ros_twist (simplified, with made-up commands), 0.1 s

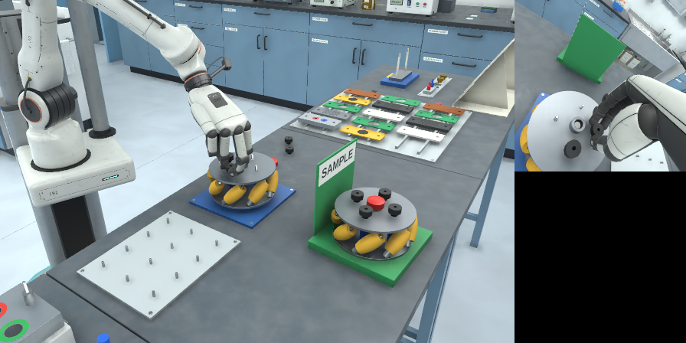R 556 322 111, 0 1 -100, 99 16 0, 15, tips 16 46 176, 35 80 178, 9 84 178, -14 58 83, -30 58 75. Camera 1399 -118 616, -75 45 -48, 53 85 -2

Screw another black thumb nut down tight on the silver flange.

twist: {linear: {x: 0.001, y: -0.006, z: 0.000}, angular: {x: -0.03, y: -0.02, z: -0.85}}
gripper: {position: 0.000}
thumb: {thumb_x: 0.000, thumb_y: 0.000, thumb_z: 0.000}
index: {index_x: 0.000, index_y: 0.000, index_z: 0.000}
middle: {middle_x: 0.000, middle_y: 0.000, middle_z: 0.000}
ring: {ring_x: -0.006, ring_y: 0.010, ring_z: -0.009}
little: {little_x: 0.000, little_y: 0.000, little_z: 0.000}
